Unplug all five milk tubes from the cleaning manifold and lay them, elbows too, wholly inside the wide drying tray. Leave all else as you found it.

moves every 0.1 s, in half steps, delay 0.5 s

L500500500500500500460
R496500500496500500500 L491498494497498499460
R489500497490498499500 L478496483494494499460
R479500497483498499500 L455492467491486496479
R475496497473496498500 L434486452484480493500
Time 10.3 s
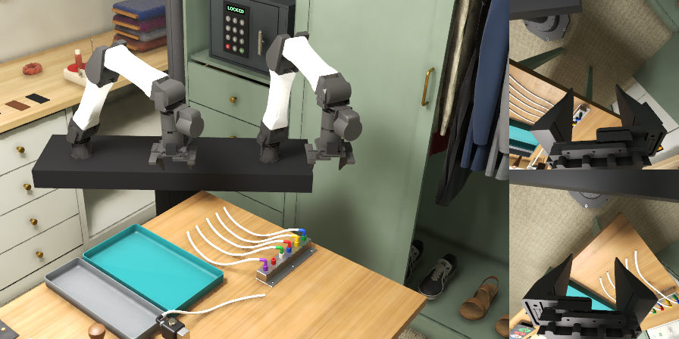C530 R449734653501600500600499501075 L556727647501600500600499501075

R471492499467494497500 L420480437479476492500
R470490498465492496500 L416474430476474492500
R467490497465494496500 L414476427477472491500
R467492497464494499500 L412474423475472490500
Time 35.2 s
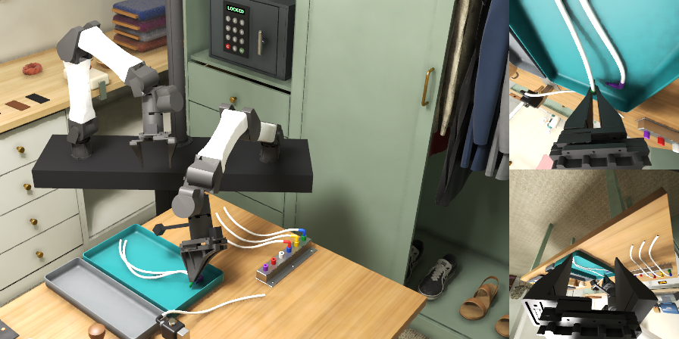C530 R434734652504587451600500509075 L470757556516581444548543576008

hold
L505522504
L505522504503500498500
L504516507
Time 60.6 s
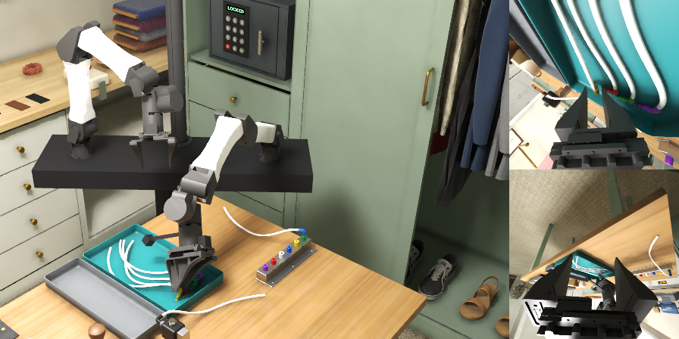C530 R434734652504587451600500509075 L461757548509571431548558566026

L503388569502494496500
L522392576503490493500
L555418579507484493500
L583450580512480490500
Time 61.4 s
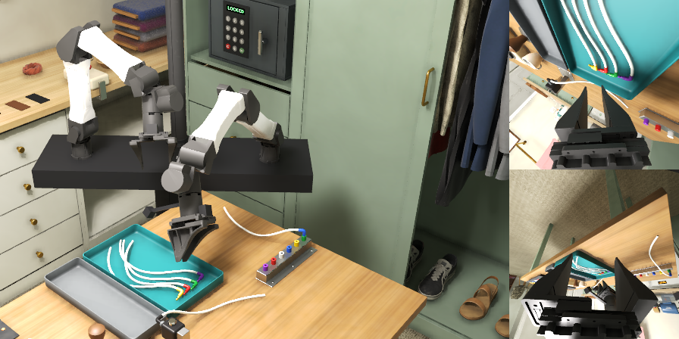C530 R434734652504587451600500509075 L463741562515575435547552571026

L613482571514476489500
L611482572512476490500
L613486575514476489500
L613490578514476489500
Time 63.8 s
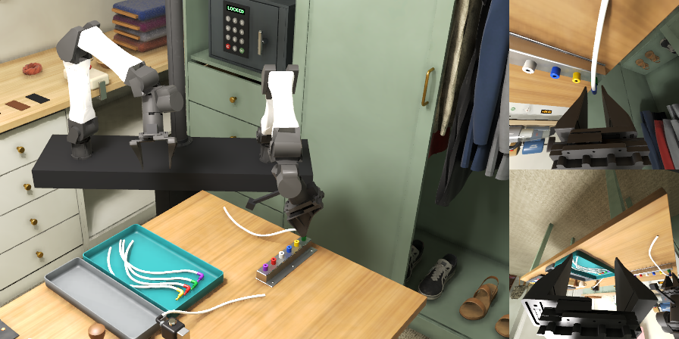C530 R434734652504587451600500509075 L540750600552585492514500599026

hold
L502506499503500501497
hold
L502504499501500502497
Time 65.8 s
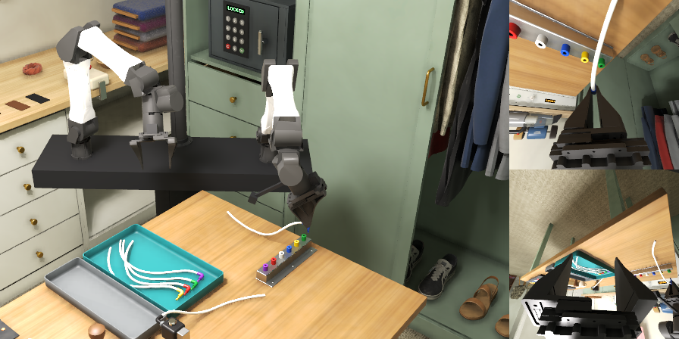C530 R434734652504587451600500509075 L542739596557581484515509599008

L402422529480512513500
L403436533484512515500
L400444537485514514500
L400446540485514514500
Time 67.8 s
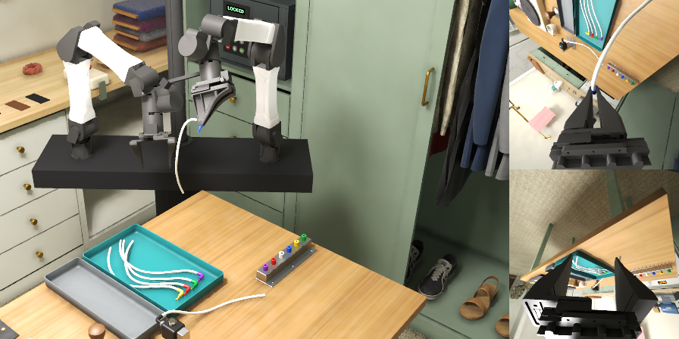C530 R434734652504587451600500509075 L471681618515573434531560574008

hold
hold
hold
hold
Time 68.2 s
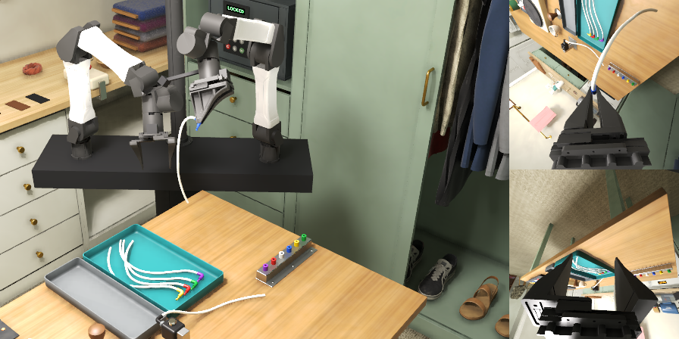C530 R434734652504587451600500509075 L471680618515573434531560574008

hold
hold
hold
hold
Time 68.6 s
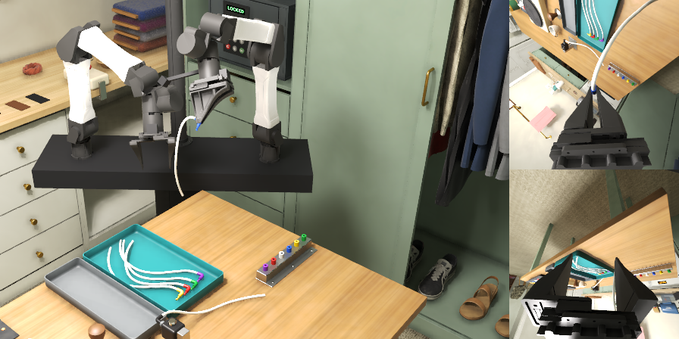C530 R434734652504587451600500509075 L471680618515573434531560574008

hold
hold
hold
hold
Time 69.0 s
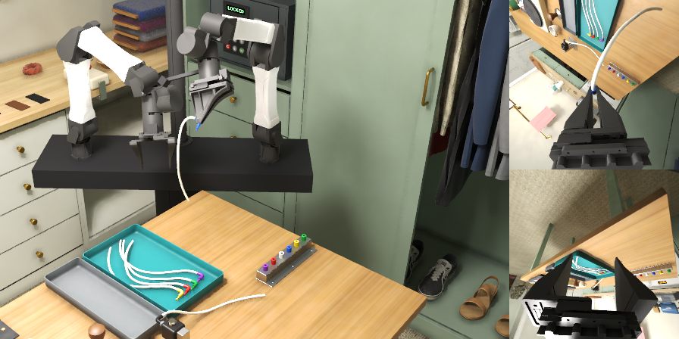C530 R434734652504587451600500509075 L471680618515573434531560574008

hold
hold
hold
hold
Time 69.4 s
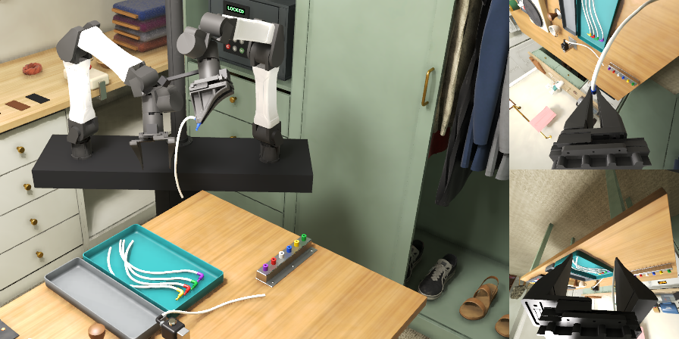C530 R434734652504587451600500509075 L471680618515573434531560574008

hold
hold
hold
L479502485496502500500
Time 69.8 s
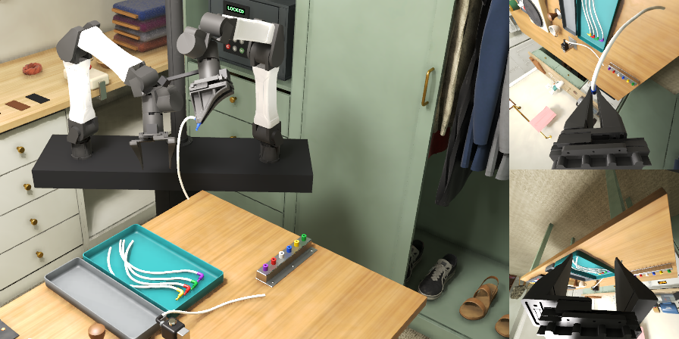C530 R434734652504587451600500509075 L471680618515573434531560574008

L459502469489504502500
L434500444482506505500
L417498429477508505500
L407496419474510507500
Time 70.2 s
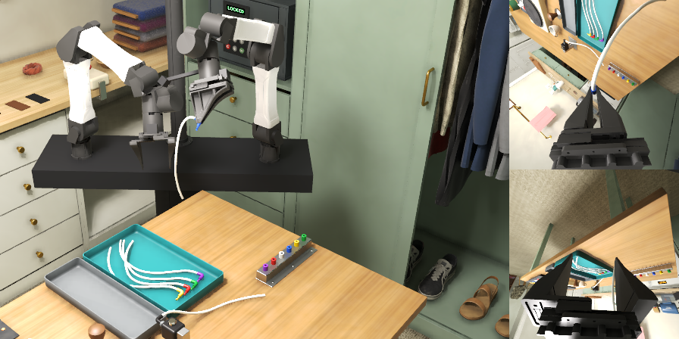C530 R434734652504587451600500509075 L471680618515573434531560574008

L403494417472512508500
L405492416471512506500
L405490416471512506500
L404496412471512506500
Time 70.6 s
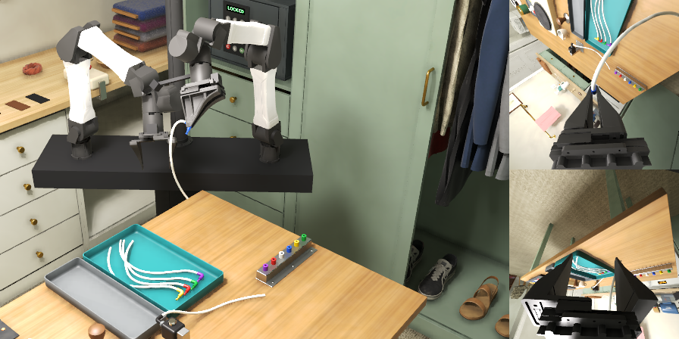C530 R434734652504587451600500509075 L463681612511569429531566569008

L411506412473510505500
L429526405478510502500
L452546405483510499500
L484566411491508494500
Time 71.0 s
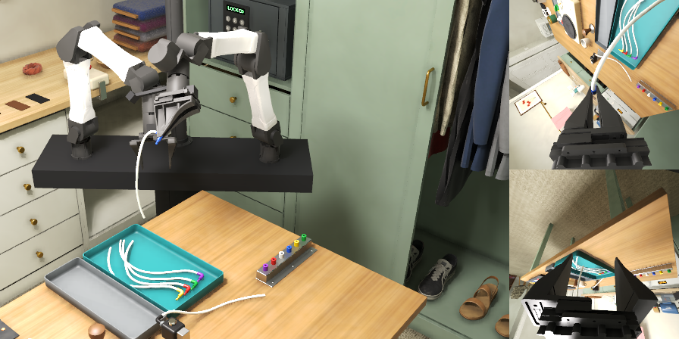C530 R434734652504587451600500509075 L446681598503557418532577555008

L521580413501504490500
L550586419506500487500
L562590423509500485500
L561592428511500484500
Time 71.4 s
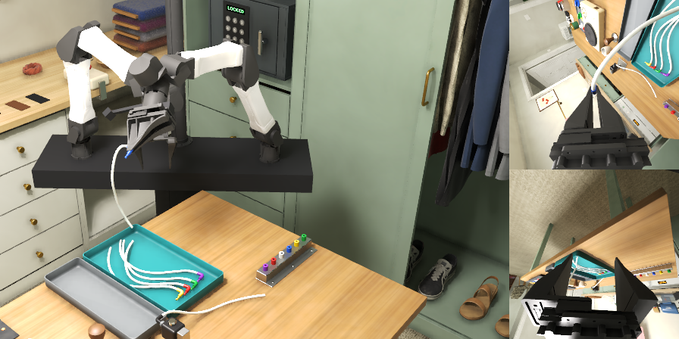C530 R434734652504587451600500509075 L432683582496544410533585540008

L557598433514502484500
L554600435513502487500
L553600438513502487500
L554600440514502489500
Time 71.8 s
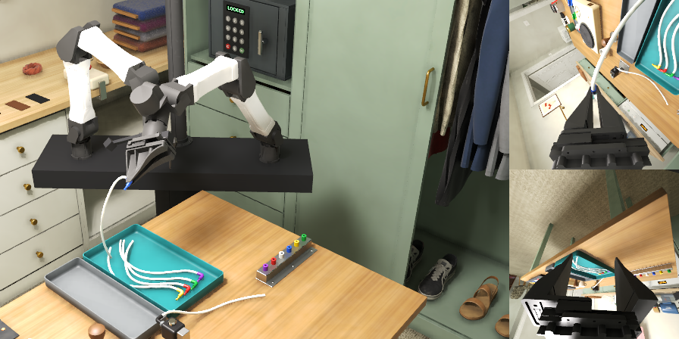C530 R434734652504587451600500509075 L435697567496545411540583540008

L556602443514504489500
L554612454516504492500
L547620466519504493500
L534616476518504495500
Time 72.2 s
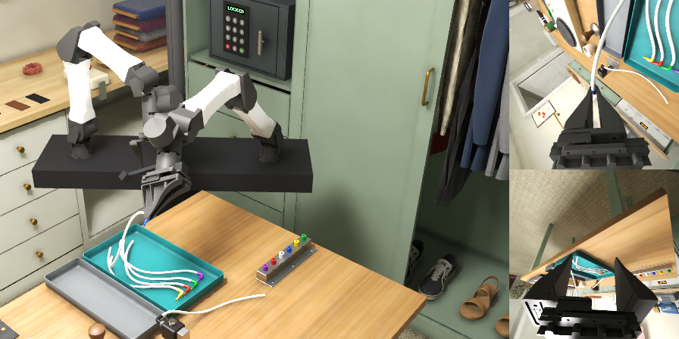C530 R434734652504587451600500509075 L446714556501552415548575546008

L524604482514504496500
L516590492511504498500
L508578495506502498500
L504568495
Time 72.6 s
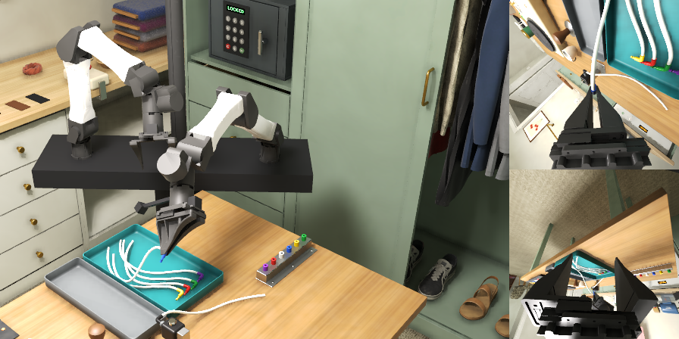C530 R434734652504587451600500509075 L456732547503560420553567552008

L505566497
L506556501
hold
L508534505
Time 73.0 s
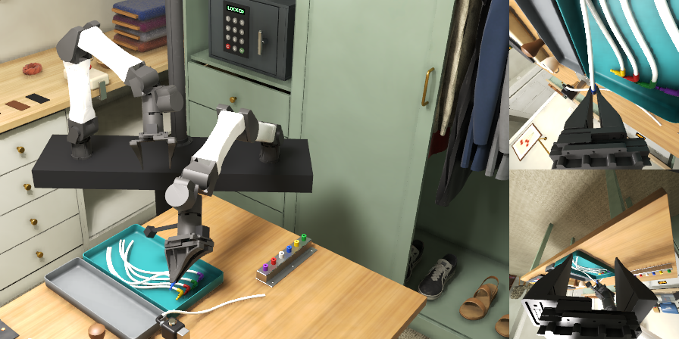C530 R434734652504587451600500509075 L459748544502566425555562556008

hold
hold
hold
L504534502
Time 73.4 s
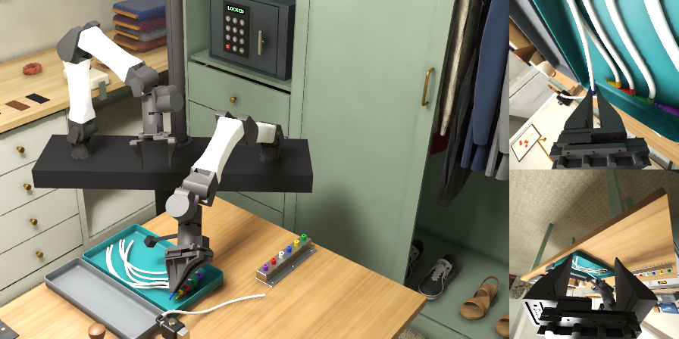C530 R434734652505587451600500509075 L459754543502565424555563555008

L504540502503502498518
hold
L504528502
hold
L505522504
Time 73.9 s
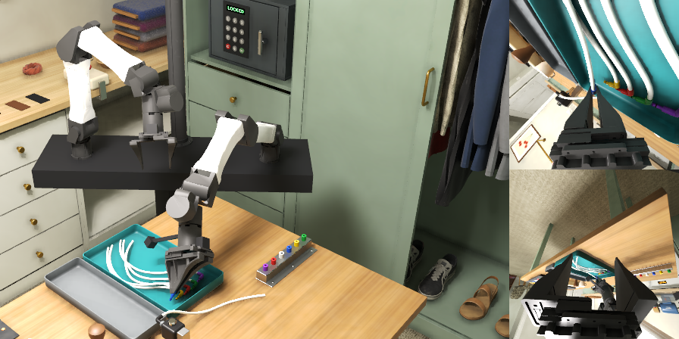C530 R434734652504587451600500509075 L459755543502565424555563555008

L502510511506500498500
L498494523
L497464537510498496500
L492430555508500495534
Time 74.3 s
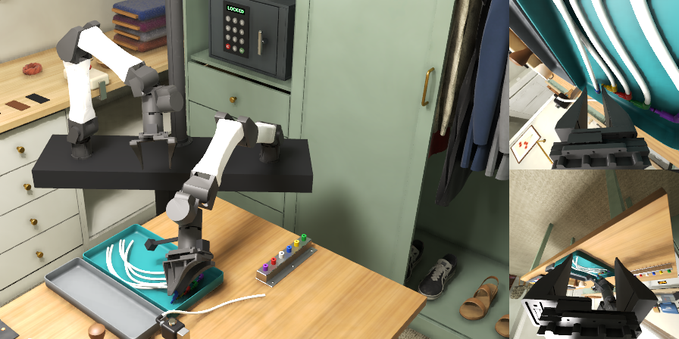C530 R434734652504587451600500509075 L459757543502565424556562555026

L483402567509504492500
L480388574509510492500
L482396580510518489500
L487418588512526485500
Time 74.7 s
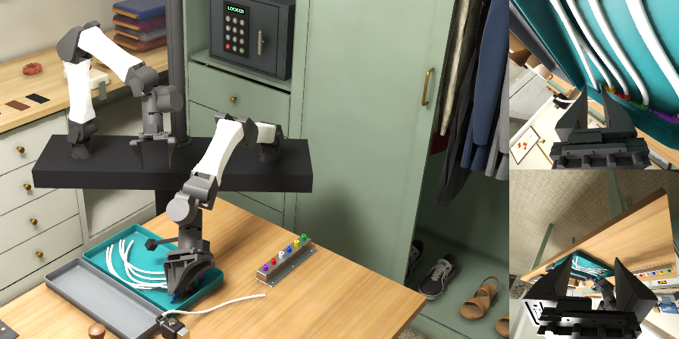C530 R434734652504587451600500509075 L458757544502566425556562556025

L488442590515532483500
L488458586518534484500
L488464583518534484500
L489464585518534484500
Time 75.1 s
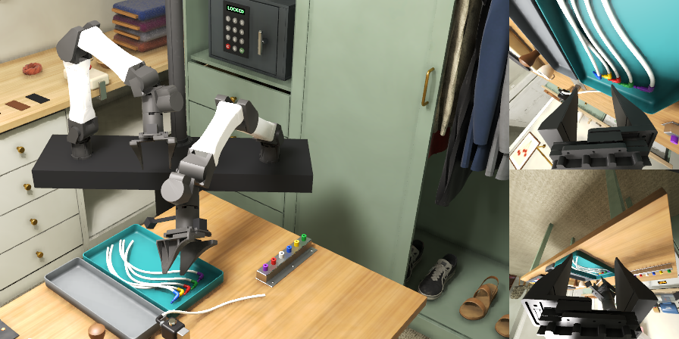C530 R434734652504587451600500509075 L457745555504571430560555559059

L490460582517536482500
L492456581515536483500
L492456578515536486500
L490452575513536487500
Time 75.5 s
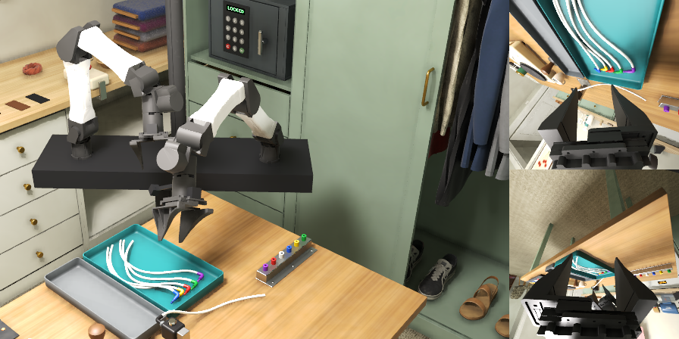C530 R434734652505587451600500509075 L455734569499577436574544551059

L488448574513536487500
L488446574511534488500
L490448575511534488500
L495450571511532488500
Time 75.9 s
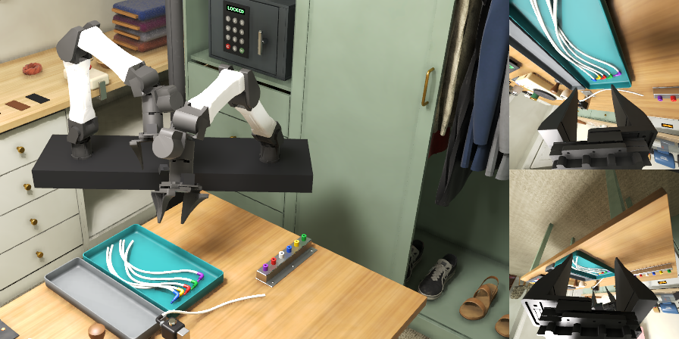C530 R434734652505587451600500509075 L454730584496585447588528538059

L496456557508526490500
L496464543506520494500
L495472527
L497476514498506501500
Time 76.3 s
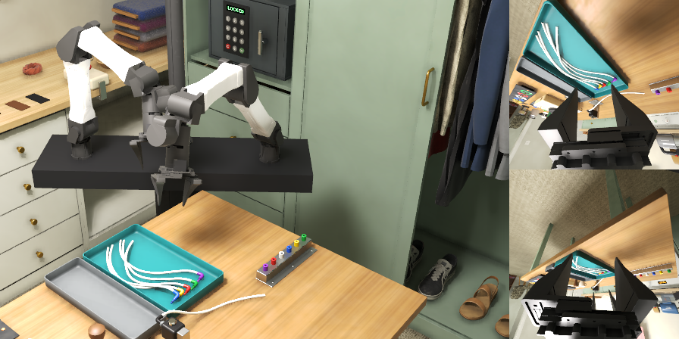C530 R434734652505587451600500509075 L453726597494591458597516520059

hold
hold
L496482505
hold
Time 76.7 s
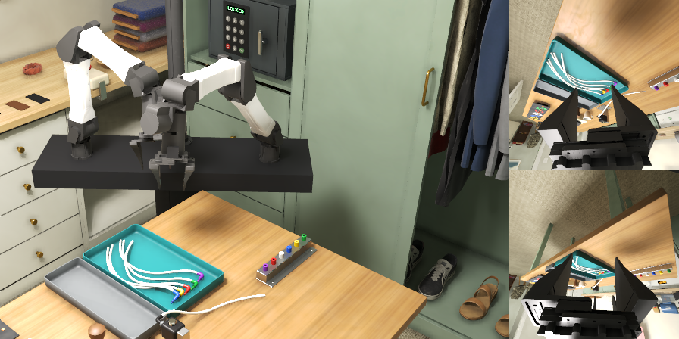C530 R434734652505587451600500509075 L452721608495594466600507505059

hold
hold
hold
hold
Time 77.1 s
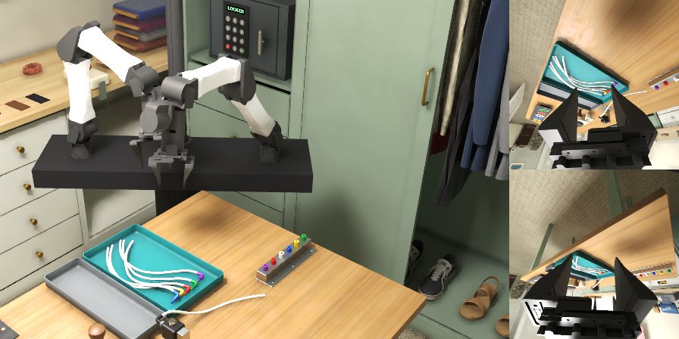C530 R434734652505587451600500509075 L452721609495594467600506504059

hold
hold
hold
hold
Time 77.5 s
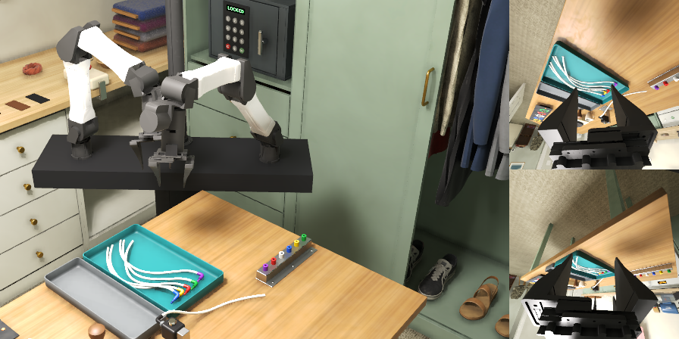C530 R434734652505587451600500509075 L452721609495594467600506504059

hold
hold
hold
hold
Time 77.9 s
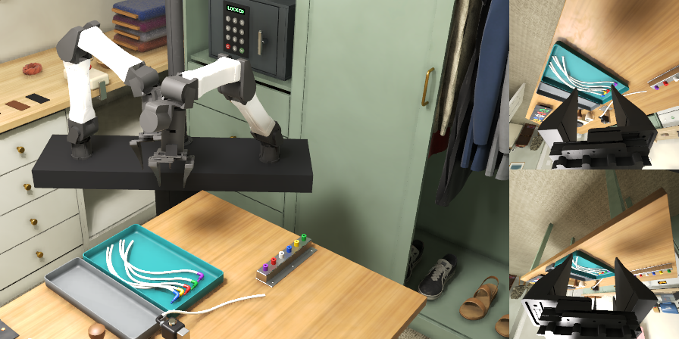C530 R434734652505587451600500509075 L452721609495594467600506504059

done
